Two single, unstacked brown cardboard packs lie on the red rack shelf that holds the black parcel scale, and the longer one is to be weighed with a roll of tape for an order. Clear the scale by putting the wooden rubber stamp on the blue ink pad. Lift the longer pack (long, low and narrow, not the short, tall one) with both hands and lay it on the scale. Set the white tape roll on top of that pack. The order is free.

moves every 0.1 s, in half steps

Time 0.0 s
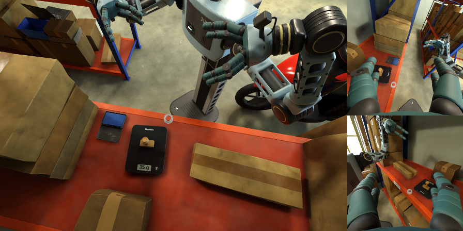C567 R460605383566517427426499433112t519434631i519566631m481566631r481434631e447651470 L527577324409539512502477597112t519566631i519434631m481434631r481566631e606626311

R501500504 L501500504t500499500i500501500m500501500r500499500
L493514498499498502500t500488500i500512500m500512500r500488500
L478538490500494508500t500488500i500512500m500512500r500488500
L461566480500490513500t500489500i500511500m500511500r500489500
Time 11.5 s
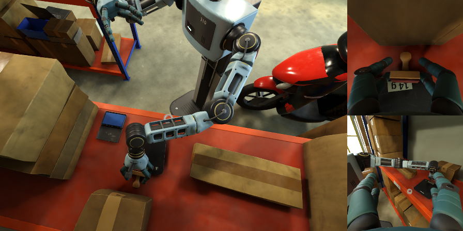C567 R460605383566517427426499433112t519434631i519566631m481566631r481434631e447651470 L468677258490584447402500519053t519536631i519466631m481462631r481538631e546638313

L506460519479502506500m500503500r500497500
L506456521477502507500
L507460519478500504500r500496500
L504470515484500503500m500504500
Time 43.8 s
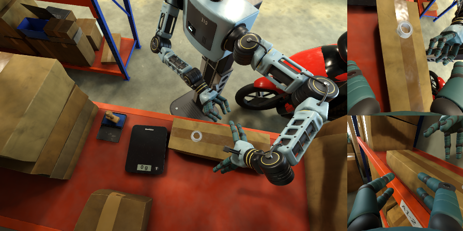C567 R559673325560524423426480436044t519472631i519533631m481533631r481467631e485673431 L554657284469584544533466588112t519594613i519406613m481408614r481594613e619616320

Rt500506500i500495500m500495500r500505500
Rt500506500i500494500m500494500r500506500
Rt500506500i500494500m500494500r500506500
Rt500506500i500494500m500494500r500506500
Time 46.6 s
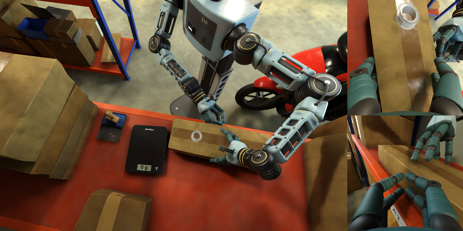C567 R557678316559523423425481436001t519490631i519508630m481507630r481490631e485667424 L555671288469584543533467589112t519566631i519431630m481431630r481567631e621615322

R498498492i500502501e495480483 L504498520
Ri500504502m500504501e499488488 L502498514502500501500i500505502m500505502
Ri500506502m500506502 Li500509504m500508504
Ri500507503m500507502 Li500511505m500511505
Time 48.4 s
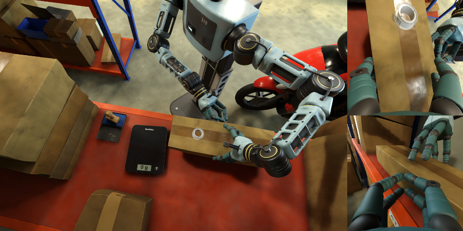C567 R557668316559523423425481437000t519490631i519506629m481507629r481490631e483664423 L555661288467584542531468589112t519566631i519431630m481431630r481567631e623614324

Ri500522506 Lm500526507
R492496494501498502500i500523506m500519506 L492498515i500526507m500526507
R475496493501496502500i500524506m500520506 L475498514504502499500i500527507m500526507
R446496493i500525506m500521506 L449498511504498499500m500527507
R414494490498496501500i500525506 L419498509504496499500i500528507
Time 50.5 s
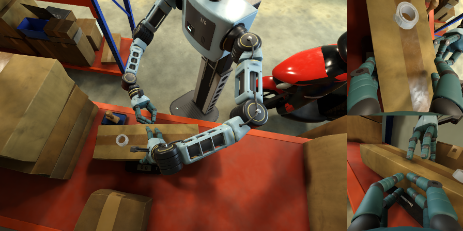C567 R478672315550516415419474447004t519490631i519511631m481511632r481490631e463662438 L479663286461585536516468593112t519566631i519434631m481434631r481567631e568626304

R495522491m500520504 L489524520
Lm500526505
R504502493m500519504 L498504521i500528506
hold
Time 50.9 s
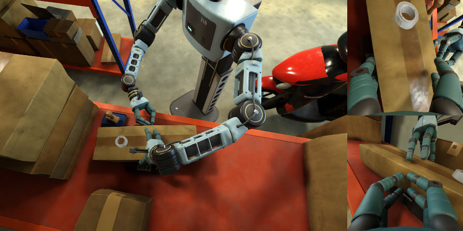C567 R477675315550516415419474448005t519490631i519512631m481512632r481490631e464663437 L479666285460585535515468594112t519566631i519433631m481434631r481567631e567627305

Ri500525505m500518504 Lm500525505
hold
R504500493i500524505m500517504 L497500520
R503500503 L498498507m500525506
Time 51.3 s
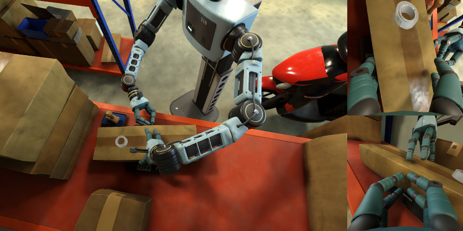C567 R477675315550516415419474448005t519490631i519512632m481512632r481490631e464663437 L479667285460585535515468594112t519566631i519433631m481434631r481567631e567628305

R502498514m500516504 L498498492
R502494529i500523504 L498492478
R500488537i500520503m500512502 L498488471m500520504
R503486532i500515502m500507501 L498486480i500519503m500513502
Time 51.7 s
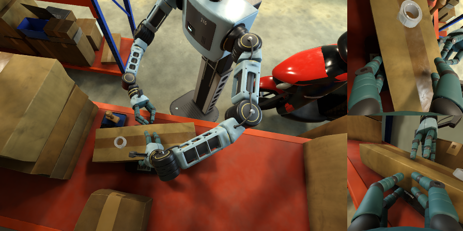C567 R476674318549516414418474448017t519490631i519523635m481523635r481490631e463664441 L478666282461584537516467593102t519566631i519448635m481451636r481567631e563627305

Ri500507501m500496499 L502488491i500510501m500504500
Ri500499500m500487497 Li500502500m500488497
Ri500487498m500486497 Li500495499m500480495
Ri500482496m500490497 Li500491499m500481495
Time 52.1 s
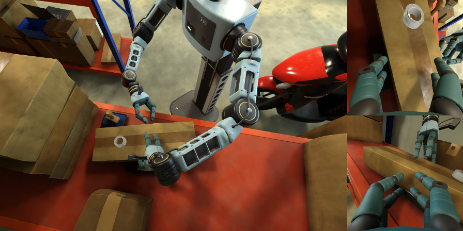C567 R477673320549516415419474448021t519490631i519527635m481516633r481490631e462664443 L478665280461584538517466593096t519566631i519455636m481446634r481567631e561627305

Ri500484496m500494498 Li500483497
R500494508t500489500i500500497m500508499r500489500 L501488504i500483496
R499484519t500477500i500517498m500521499r500477499 L501468502i500487496
R499470532t500467500i500530499m500532500r500467500 L504442501
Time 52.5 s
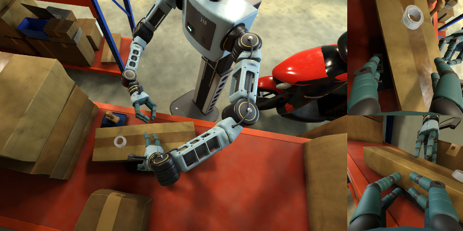C567 R477673321549516415419474448024t519480631i519520632m481519631r481481632e461664444 L478664280461584538517466593112t519566631i519437633m481435631r481567631e561626305

R496458543500502500500t500464500i500537500m500538500r500462500 L507420502498496501500m500499500
R498448551502504499500t500466499i500537499m500537499r500463499 L517410508496490501500
R499442554506508498500i500526499m500526499e453464553 L532412516492482502500
R501442554510512499500t500488499 L546422522490476503500
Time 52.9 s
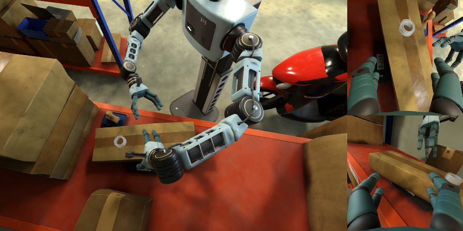C567 R476666328547517414417475450106t519438631i519560632m481560632r481440632e456661452 L480651280459584534513468594112t519566631i519434631m481434631r481567631e564622305

R500440552514514498500 L556434528488472503500
R499442548516518497500 L559442531487470504500
R499444546515518496500r500499500 L559448533487468504500
R500448544515518496500 L558450533487468506500
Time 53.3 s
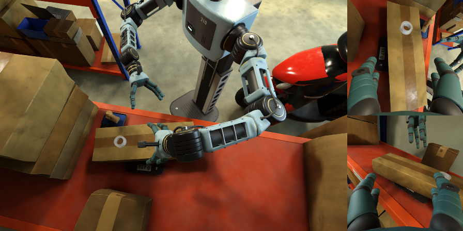C567 R476657335539524411413479456112t519434631i519566631m481566631r481434631e447650460 L489641284453586520498476597112t519566631i519434631m481434631r481567631e580620304

R501452539515518496500 L555454532489470505500
R501458533513516496500 L550458529491474505500
R501466525510512497500 L540466524492478502500
R499476519508508498500 L528476517494484502500
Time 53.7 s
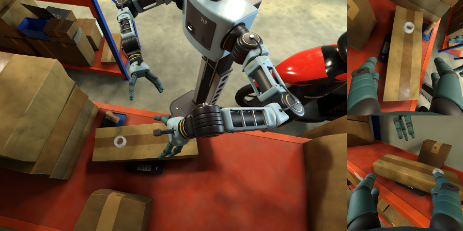C567 R475650340531530410408484463112t519434631i519566631m481566631r481434631e443641465 L497634288448585507482481597112t519566631i519434631m481434631r481567631e592618306

L515486510
L506494507
hold
hold
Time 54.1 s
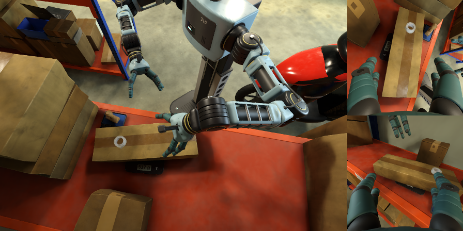C567 R475648341530532410408486464112t519434631i519566631m481566631r481434631e442640465 L499633288447585504479482596112t519566631i519434631m481434631r481567631e595618307

hold
hold
hold
R504500505
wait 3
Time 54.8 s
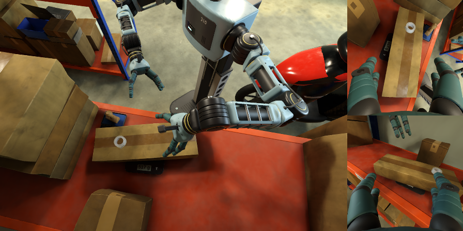C567 R475648342530532410408486464112t519434631i519566631m481566631r481434631e442640466 L499633289447585504479482596112t519566631i519434631m481434631r481567631e594618307

hold
hold
hold
hold
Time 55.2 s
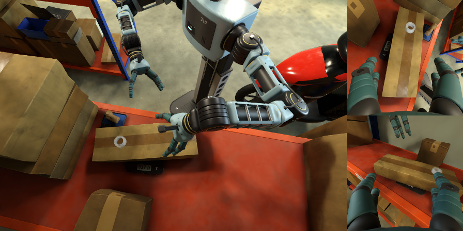C567 R475648342530532410408486464112t519434631i519566631m481566631r481434631e442640466 L499633289447585504479482596112t519566631i519434631m481434631r481567631e594618307

hold
hold
hold
hold
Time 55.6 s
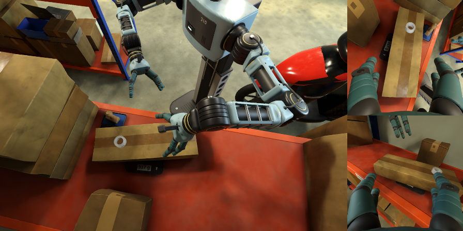C567 R475648342530532410408486464112t519434631i519566631m481566631r481434631e442640466 L499633289447585504479482596112t519566631i519434631m481434631r481567631e594618307

done
